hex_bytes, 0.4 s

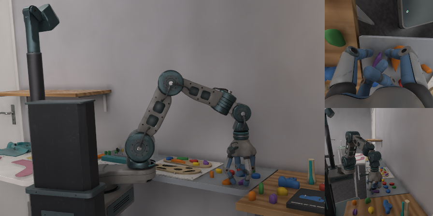R 289 444 1386, 0 100 0, -20 0 98, 0, tips 0 -34 158, 35 0 158, 0 -23 98, 16 0 129. Base. Camera 464, -1 11 99, 100 5 0

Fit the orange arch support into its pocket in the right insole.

8067F0732800800800FFF800800800800800800800800800800800800800800800
